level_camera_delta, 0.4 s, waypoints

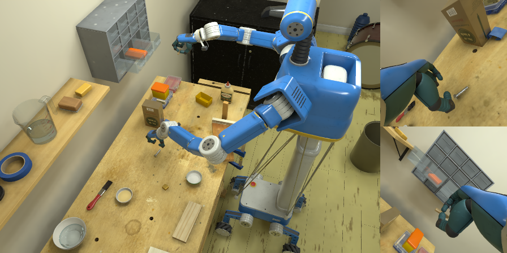R -86 971 1396, -40 91 9, -89 -41 21, 0, tips 18 35 106, 19 52 108, 7 44 65. L -222 1350 1071, -3 100 -6, 88 0 -47, 23, tips 16 -21 107, 16 -73 108, 6 -44 74. Base. Camera 1436, -2 75 67, 100 2 0

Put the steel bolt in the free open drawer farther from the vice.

R500500498t500503499i501495497m500500500 L498555495501498500501t500500500i500500500m500500500 B500500500
